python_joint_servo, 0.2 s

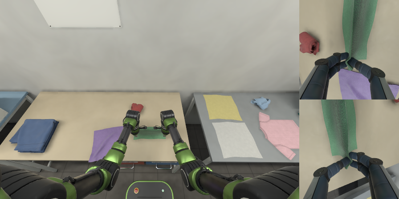R joints -14 10 76 4 -105 14, 523 -112 883, 35 0 -94, 94 2 35, 0, tips 0 -6 141, 12 8 145, -12 8 144. L joints -15 10 76 6 -106 16, 520 103 883, 34 -1 -94, -94 -2 -34, 0, tips 0 7 141, 12 -8 144, -12 -9 144. Torso joints 797. Base. Head 0 52. Camera 110 0 1797, 62 0 -78, 0 -100 0
right.servo_j([-0.249, 0.177, 1.333, 0.077, -1.841, 0.243])
right.gripper.move(0.000)
right.move_thumb(0.000, -0.006, 0.141)
right.move_index(0.012, 0.008, 0.145)
right.move_middle(-0.012, 0.008, 0.144)
left.servo_j([-0.263, 0.181, 1.328, 0.107, -1.842, 0.285])
left.gripper.move(0.000)
left.move_thumb(0.000, 0.007, 0.141)
left.move_index(0.012, -0.008, 0.144)
left.move_middle(-0.012, -0.009, 0.144)
torso.move(0.797)
base.move(0.000, 0.000, 0.000)
head.move(0.001, 0.900)

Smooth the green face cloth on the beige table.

right.servo_j([-0.253, 0.147, 1.446, 0.055, -1.831, 0.246])
right.move_thumb(0.000, 0.013, 0.131)
right.move_index(0.012, -0.009, 0.136)
right.move_middle(-0.012, -0.009, 0.136)
left.servo_j([-0.267, 0.148, 1.445, 0.082, -1.830, 0.289])
left.move_thumb(0.000, -0.012, 0.131)
left.move_index(0.012, 0.009, 0.136)
left.move_middle(-0.012, 0.008, 0.136)
head.move(0.004, 0.901)
